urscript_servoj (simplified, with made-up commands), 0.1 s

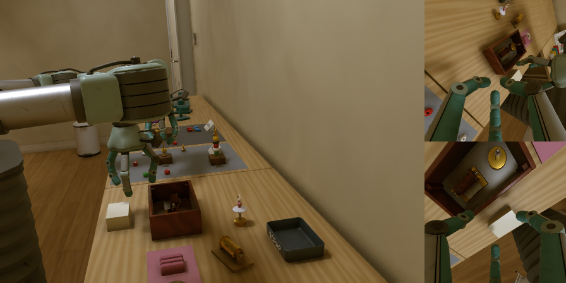R joints 93 21 -95 107 -121 103 53, 447 -45 102, 0 0 -100, -100 -1 0, 84, tips 0 -50 147, 43 25 146, -43 25 146. L joints 82 24 -73 54 -98 109 -115, 593 87 158, -23 -63 -74, -25 -70 67, 20, tips 0 18 147, 16 -9 146, -16 -9 147. Torso joints 326. Camera 186 -919 453, 47 84 -28, 86 -51 -6
right: servoj([1.6185, 0.3678, -1.6633, 1.8679, -2.1120, 1.7915, 0.9272])
right: rq_move(105)
right: set_thumb([0.000, -0.050, 0.147])
right: set_index([0.043, 0.025, 0.146])
right: set_middle([-0.043, 0.025, 0.146])
left: servoj([1.4324, 0.4184, -1.2711, 0.9355, -1.7018, 1.9028, -2.0019])
left: rq_move(218)
left: set_thumb([0.000, 0.018, 0.147])
left: set_index([0.016, -0.009, 0.146])
left: set_middle([-0.016, -0.009, 0.147])
set_torso([0.326])

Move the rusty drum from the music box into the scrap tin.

right: servoj([1.6657, 0.3625, -1.7377, 1.6514, -2.0206, 1.7177, 0.3588])
right: rq_move(104)
right: set_index([0.042, 0.025, 0.146])
left: servoj([1.4325, 0.4189, -1.2708, 0.9371, -1.7018, 1.9026, -2.0010])
left: set_thumb([0.000, 0.018, 0.146])
left: set_middle([-0.016, -0.010, 0.147])
